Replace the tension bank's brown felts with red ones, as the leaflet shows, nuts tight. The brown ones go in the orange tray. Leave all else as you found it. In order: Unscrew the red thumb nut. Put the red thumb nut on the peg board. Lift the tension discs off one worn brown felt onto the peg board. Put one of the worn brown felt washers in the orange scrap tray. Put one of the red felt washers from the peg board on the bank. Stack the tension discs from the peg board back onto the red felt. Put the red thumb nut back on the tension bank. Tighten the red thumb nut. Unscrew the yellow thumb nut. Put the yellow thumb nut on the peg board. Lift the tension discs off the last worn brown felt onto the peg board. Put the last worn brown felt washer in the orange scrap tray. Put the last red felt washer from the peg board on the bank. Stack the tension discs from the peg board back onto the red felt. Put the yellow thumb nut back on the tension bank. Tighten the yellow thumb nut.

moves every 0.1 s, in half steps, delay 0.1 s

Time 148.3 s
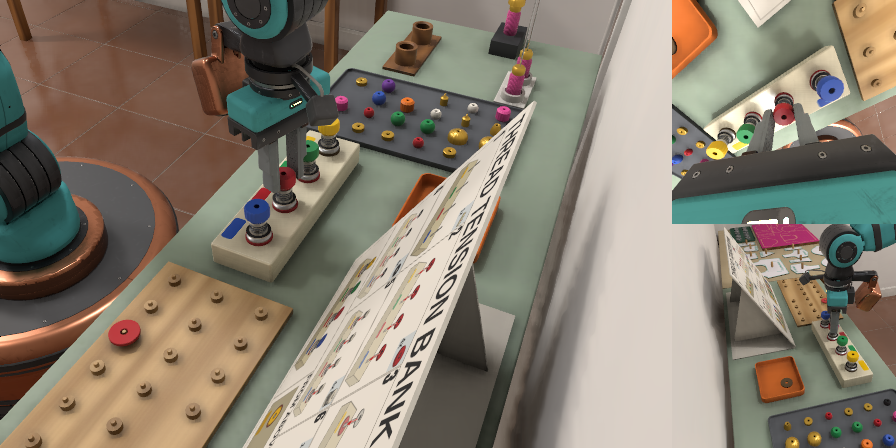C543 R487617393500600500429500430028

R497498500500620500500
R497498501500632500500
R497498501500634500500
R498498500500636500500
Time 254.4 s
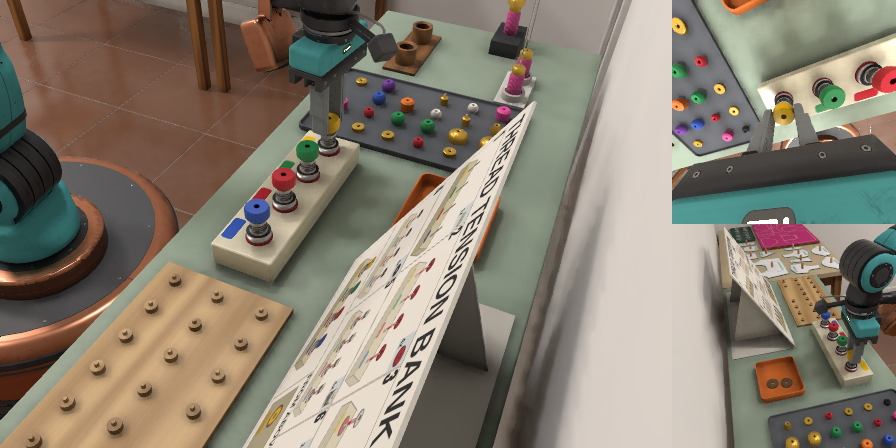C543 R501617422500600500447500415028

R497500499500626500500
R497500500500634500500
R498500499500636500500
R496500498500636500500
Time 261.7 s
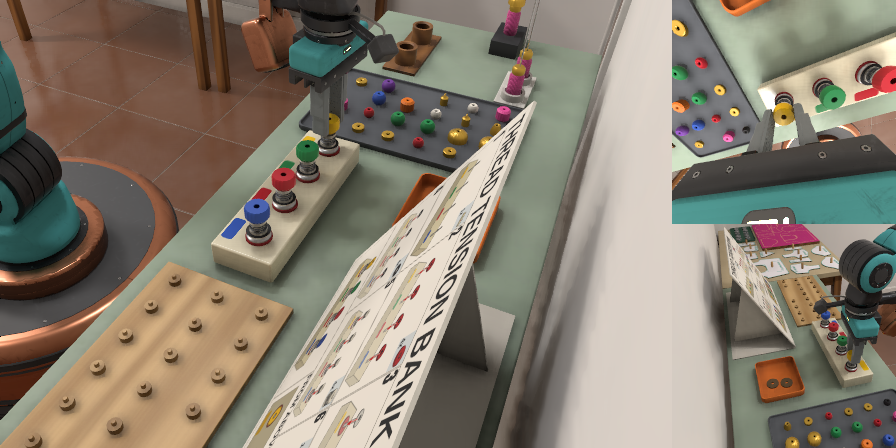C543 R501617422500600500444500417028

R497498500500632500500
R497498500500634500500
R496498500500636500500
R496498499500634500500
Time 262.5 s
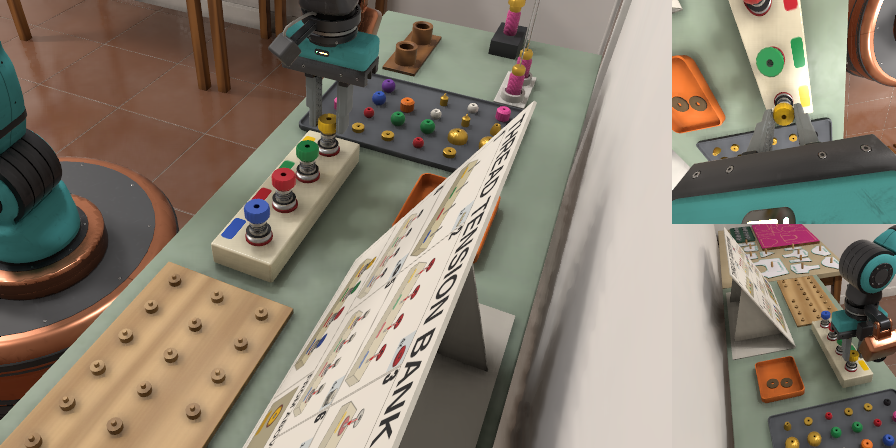C543 R501617422500600500419500559028

R494498500500636500500
R496498499500634500500
R496498500500636500500
R496498501500636502500
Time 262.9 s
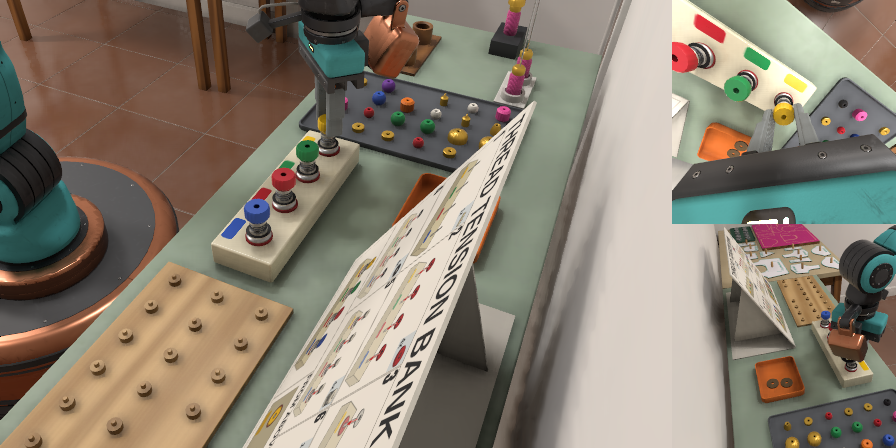C543 R501617422501600500476500597028

R496498500500636502500
R496498501500634502500
R496498500500634500500
R496498500500634500500
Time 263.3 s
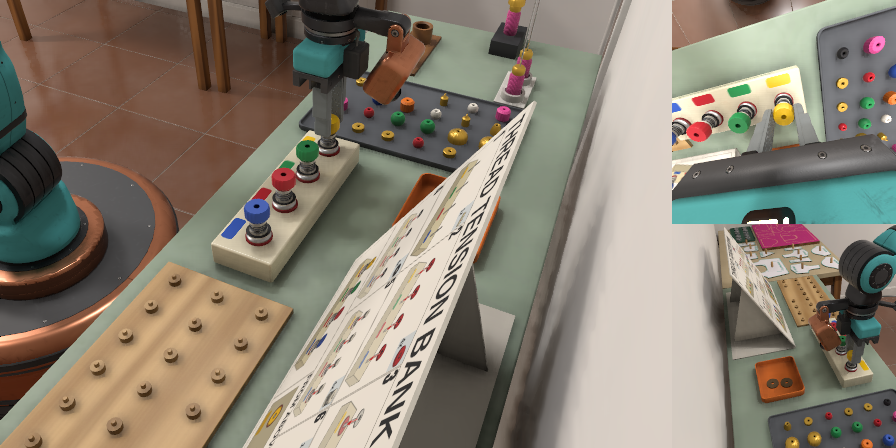C543 R501617422500600500560500580028

R496498501500636500500
R494498501500636500500
R496498500500636500500
R496498501500634500500
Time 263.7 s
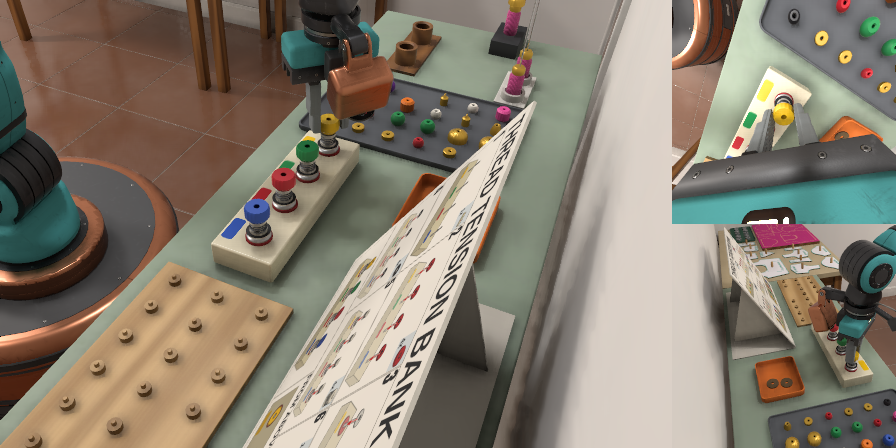C543 R501617422500600500597500522028

R496498502500634500500
R496498501500634500500
R496498501500632500500
R497498502500600500500
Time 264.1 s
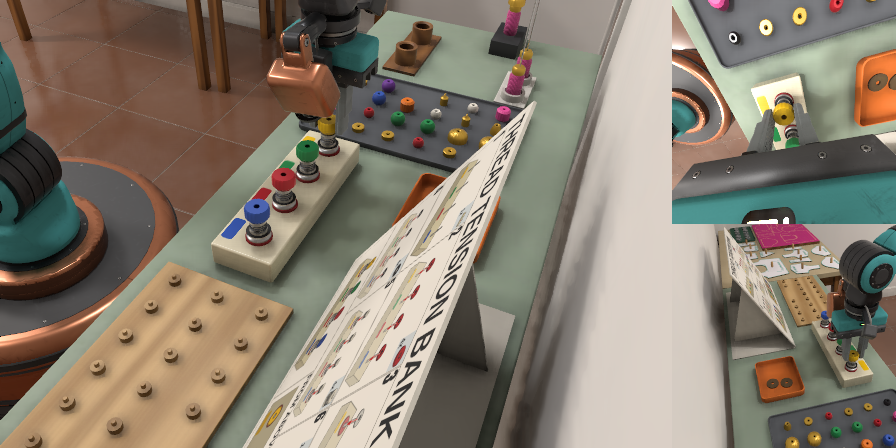C543 R501617422500600500579500438028

R496498501500558500500
hold
R497498501
hold
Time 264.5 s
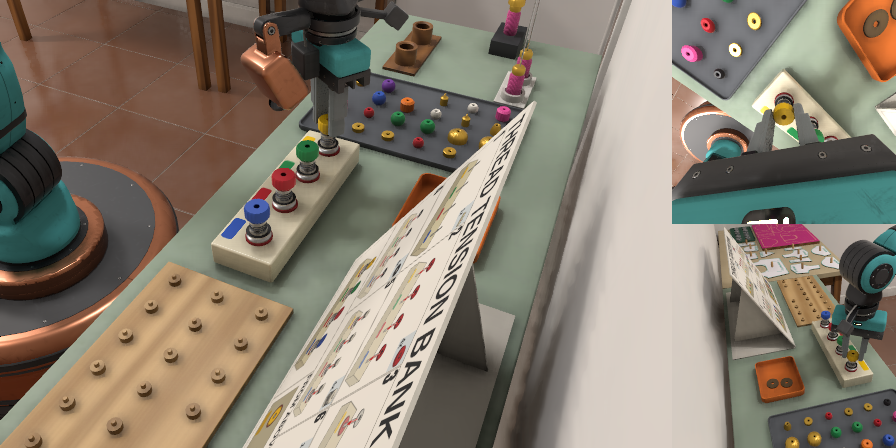C543 R501617422500600500552500415028

R497498501500498500515
R497498501500498500509
R497498501500496500500
R497496501500464500500
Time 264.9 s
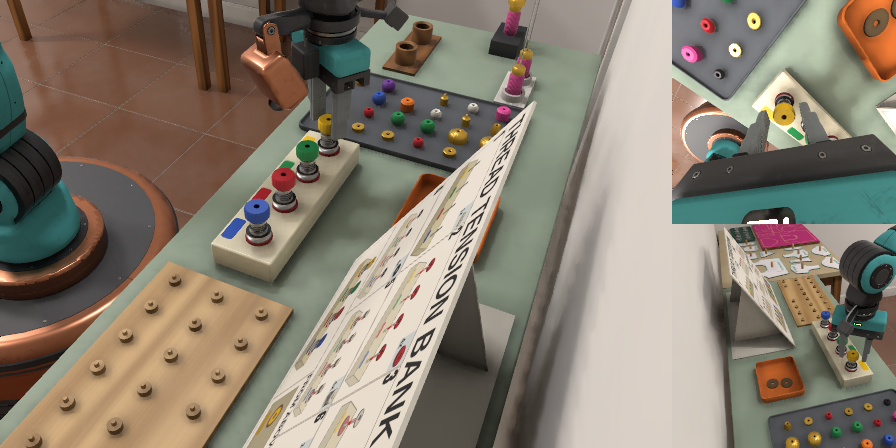C543 R501617422500600500553500415038

R497496501500420500500
R497496501500384500500
R497498500500368500500
R497498500500366500500
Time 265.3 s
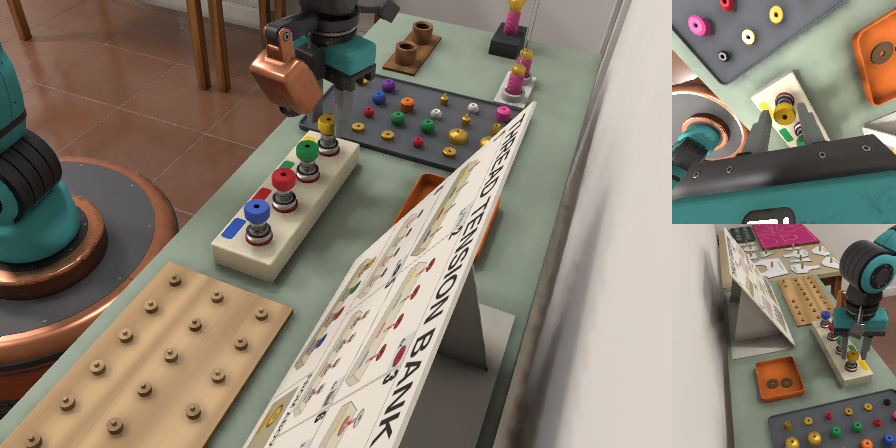C543 R501617422500600500579500439037

R497498499500366500500
R498496499500366500500
R498496500500364500500
R498496500500364498500
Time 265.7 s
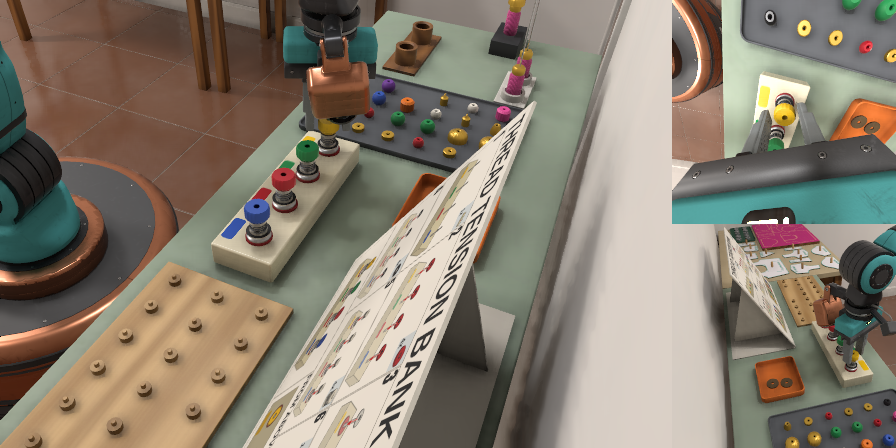C543 R501617422499600500599501513037

R497498501501364498500
R497498501501366498500
R497498500500366500500
R497498500500366500500
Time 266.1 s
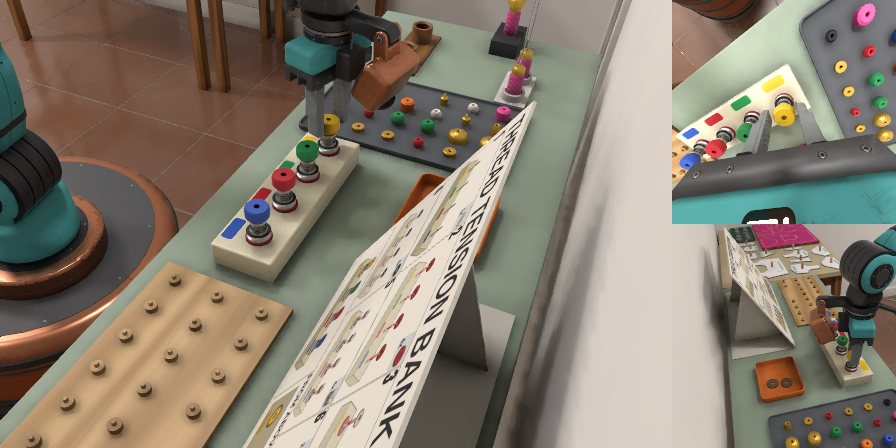C543 R501617422500600500552500586037

R497498499500364500500
R498498499502364500500
R498496500502364500500
R498496500500366500500
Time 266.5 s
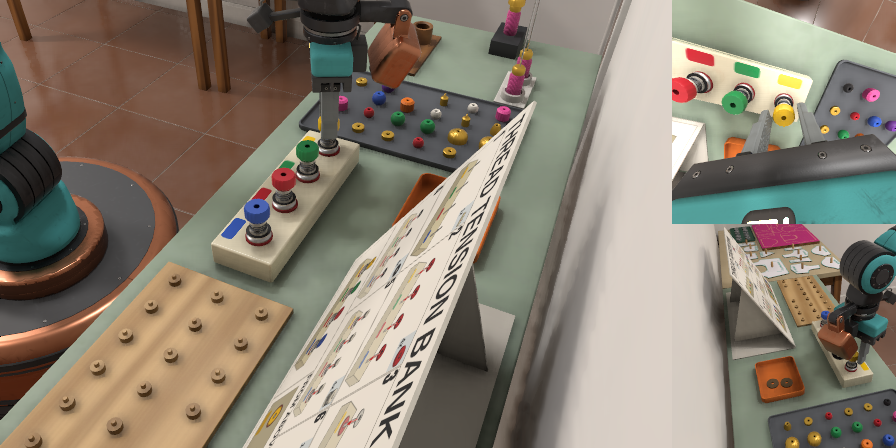C543 R501617422500600500475500597037

R497496501500366500500
R497498501500366500500
R497498500500366500500
R497498500500364500500
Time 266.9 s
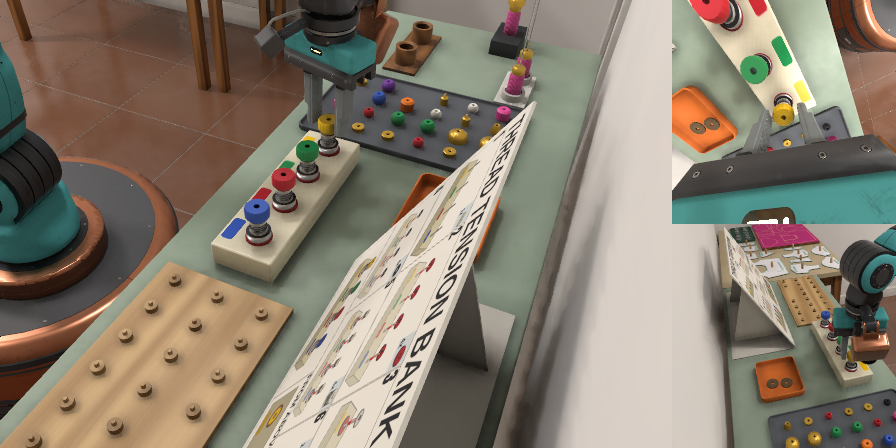C543 R501617422500600500419500558037

R497496499500364500500
R498498500500364500500
R498498500500366500500
R498498500500366500500
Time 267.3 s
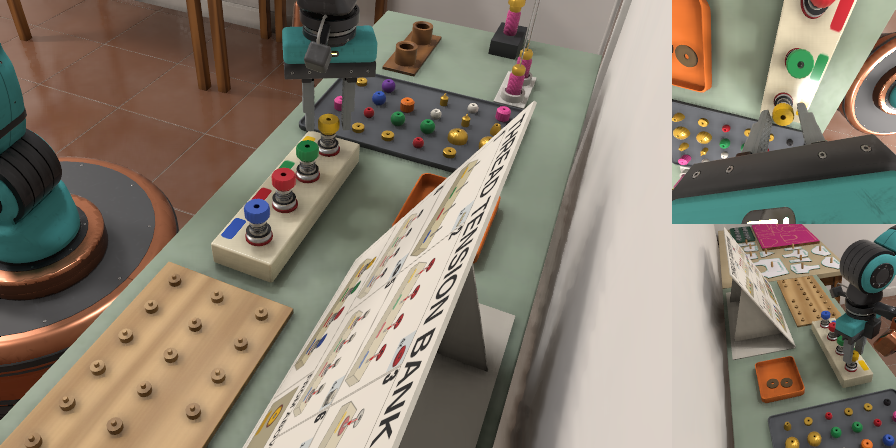C543 R501617422500600500404500473037

R497496501500368500500
R497496501500400500500
R497498500499444501500
R497498500
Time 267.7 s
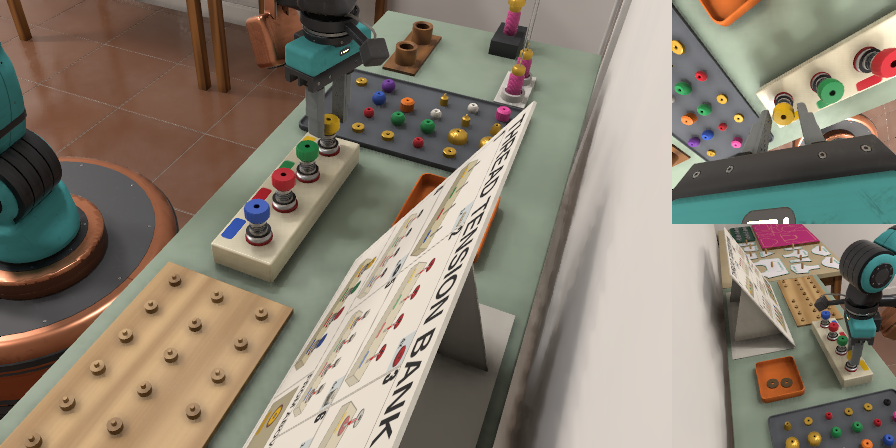C543 R501617422500600500444500417037

R497498499500496500485
R498496501500500500500
hold
hold
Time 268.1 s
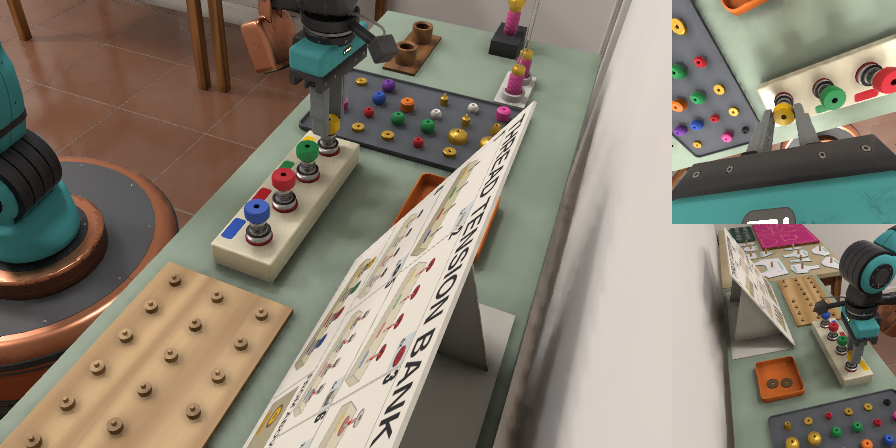C543 R501617422500600500448500415028

R497496499500504500500
R497496499500536500493
R497496499500580500500
R497496499500616500500
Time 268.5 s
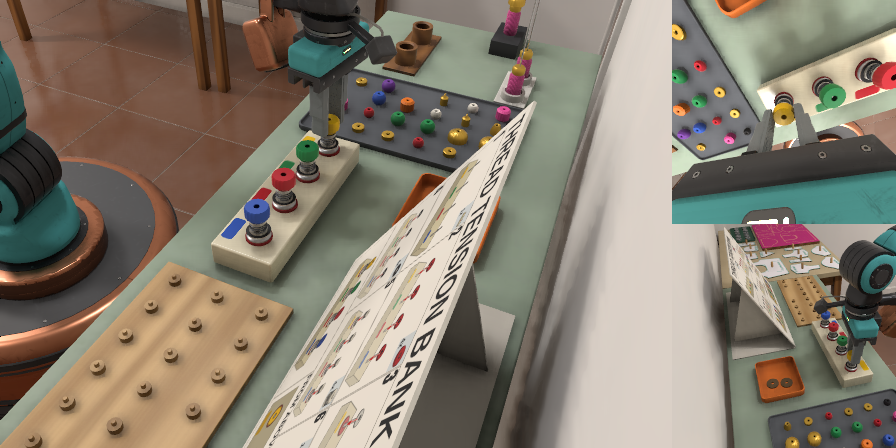C543 R501617422500600500439500420028

R497496500500632500500
R497496500500634500500
R496496498500634500500
R496496499500634500500
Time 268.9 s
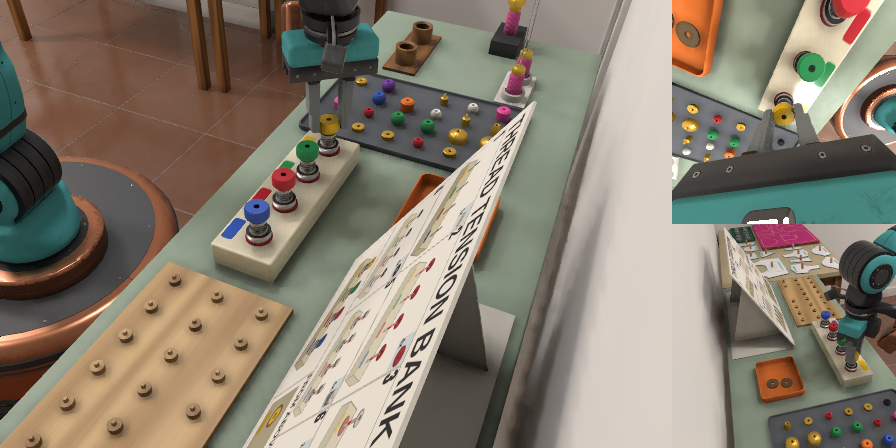C543 R501617422500600500401500484028

R496498500500636500500
R496496499500636500500
R496496499500636500500
R496496500500634500500
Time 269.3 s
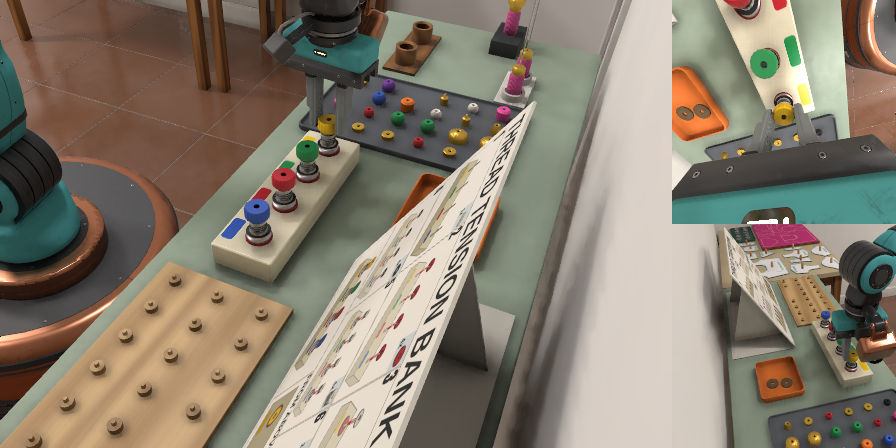C543 R501617422500600500419500559028

R494496500500634500500
R496498499500634500500
R496498500500636500500
R494498500500636500500
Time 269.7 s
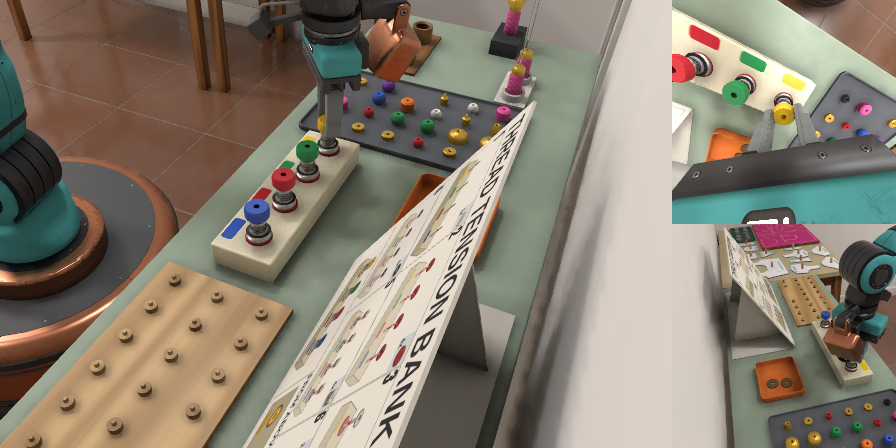C543 R501617422500600500485500599028

R494496500500636500500
R494496501500636500500
R496498499501634502500
R496498500501634502500
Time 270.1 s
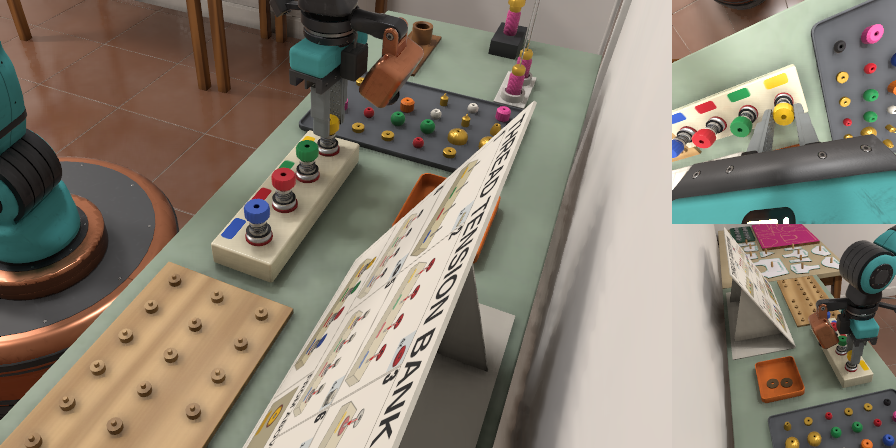C543 R501617422501600500561500579028

R496498501501634501500
R496498502500636500500
R496496500500636500500
R496496501500636500500
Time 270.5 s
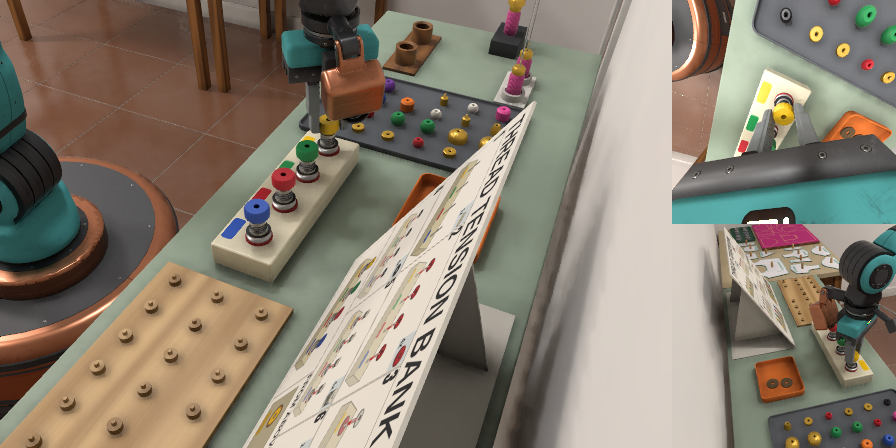C543 R501618422500600500599500513028

R496498502500634500500
R496496501500634500500
R496496501500632500500
R498496501500600500500
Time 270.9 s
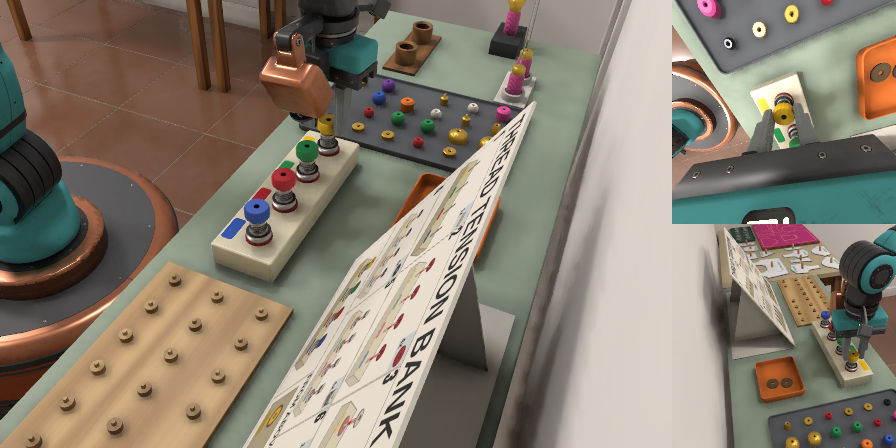C543 R501618422500600500579500438028

R499496501500556500500
R497496500500520500500
hold
hold
